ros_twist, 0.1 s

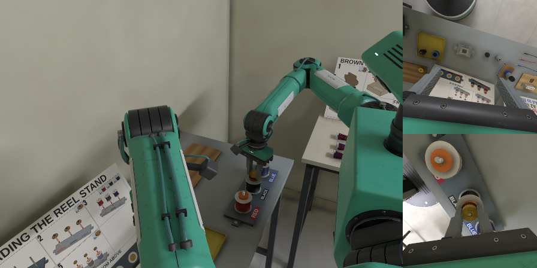R 404 -226 897, 1 0 -100, 92 -38 1, 27. L 464 286 1168, 0 0 -100, 0 100 0, 110. Base. Camera 228 643 1644, 33 -77 -55, -93 -37 -3

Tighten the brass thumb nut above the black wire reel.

right_twist: {linear: {x: 0.000, y: 0.000, z: 0.000}, angular: {x: 0.01, y: 0.04, z: -2.10}}
right_gripper: {position: 0.016}
left_twist: {linear: {x: 0.000, y: 0.000, z: 0.000}, angular: {x: 0.00, y: 0.00, z: 0.00}}
left_gripper: {position: 0.110}
cmd_vel: {linear: {x: 0.000, y: 0.000}, angular: {z: 0.00}}
